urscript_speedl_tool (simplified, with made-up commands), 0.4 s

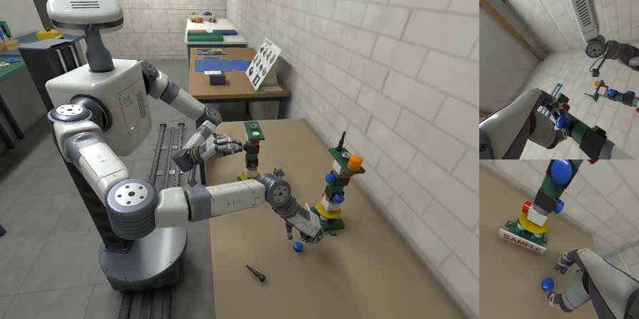R 199 615 459, 0 100 1, 99 0 -12, 44, tips 15 17 124, 23 77 126, 6 76 125, -10 40 66, -22 40 59. L 6 476 727, 99 -1 15, -7 87 50, 22, tips 14 -27 124, 23 -64 125, 6 -63 125, -10 -43 56, -22 -41 51. Base. Camera 669, 1 59 81, 100 -3 0

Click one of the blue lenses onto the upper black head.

right: speedl(in_tool([-0.002, 0.002, 0.007, 0.00, -0.02, 0.00]), a=5)
right: rq_move(138)
right: set_thumb([0.000, 0.000, 0.000])
right: set_index([0.000, 0.000, 0.000])
right: set_middle([0.000, 0.000, 0.000])
right: set_ring([0.000, 0.000, 0.000])
right: set_little([0.000, 0.000, 0.000])
left: speedl(in_tool([0.000, 0.000, 0.000, 0.00, 0.00, 0.00]), a=5)
left: rq_move(236)
left: set_thumb([0.000, 0.000, 0.000])
left: set_index([0.000, 0.000, 0.000])
left: set_middle([0.000, 0.000, 0.000])
left: set_ring([0.000, 0.000, 0.000])
left: set_little([0.000, 0.000, 0.000])
set_base([0.000, 0.000, 0.000])
